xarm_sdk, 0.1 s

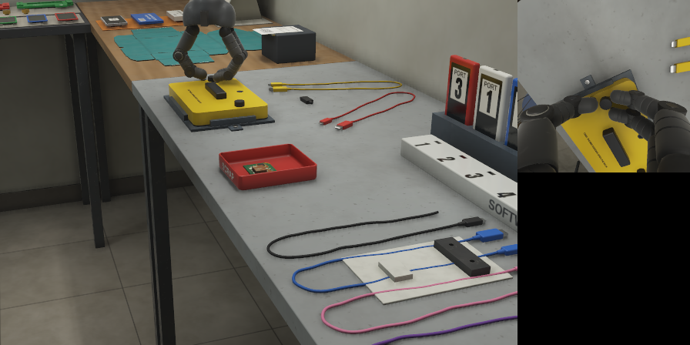R 669 -442 889, -1 0 -100, 28 -96 0, 17, tips 0 -20 159, 15 19 160, -15 19 160. Base. Camera -637 -1195 1278, 83 41 -37, 44 -90 -1
arm.set_servo_cartesian([669.3, -442.0, 888.8, -179.9, 0.4, 16.5])
arm.set_gripper_position(93)
arm.move_thumb(0.0, -20.4, 158.6)
arm.move_index(15.2, 18.9, 160.4)
arm.move_middle(-15.2, 18.7, 160.1)
base.move(0.0, 0.0, 0.0)

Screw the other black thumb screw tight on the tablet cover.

arm.set_servo_cartesian([668.3, -441.9, 888.8, -179.7, 0.4, 40.5])
arm.set_gripper_position(95)
arm.move_thumb(0.0, -20.3, 158.6)
arm.move_index(15.2, 19.5, 159.6)
arm.move_middle(-15.2, 19.5, 160.1)
